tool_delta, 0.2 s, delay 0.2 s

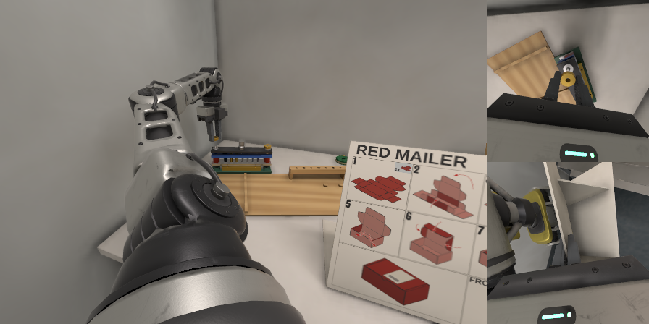R 225 231 -140, -54 81 20, 83 49 25, 3. L -110 253 661, 0 100 -1, 59 0 81, 27. Base. Head 74 29. Camera 405, 0 48 88, 100 0 0

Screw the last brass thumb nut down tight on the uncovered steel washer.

R500499499501500500497 L501500508499501500473 B500500500
